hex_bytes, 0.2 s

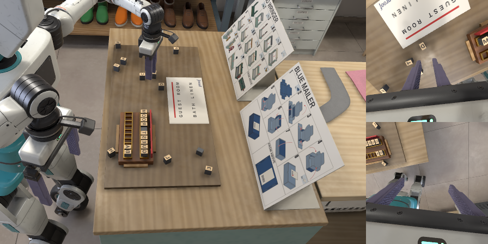R -211 716 420, 0 100 0, -25 0 -97, 128. L -34 923 1008, 1 100 -1, -28 -1 -96, 32. Base. Camera 1893, 8 76 64, 100 -10 0

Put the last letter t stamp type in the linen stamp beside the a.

8008008008008008000007CA6008A57FF7EE626BFB800800800
